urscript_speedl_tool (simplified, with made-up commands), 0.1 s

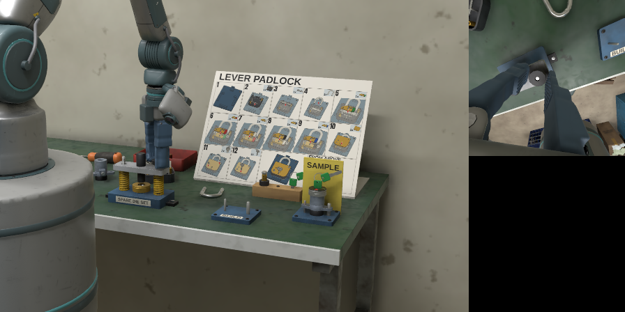R -160 417 1570, -1 100 0, 49 0 -87, 32. Base. Camera 518, 0 25 97, 100 -1 0

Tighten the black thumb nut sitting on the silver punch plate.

speedl(in_tool([0.000, -0.007, -0.003, -0.01, 0.03, -0.02]), a=5)
rq_move(186)
set_base([0.000, 0.000, 0.00])
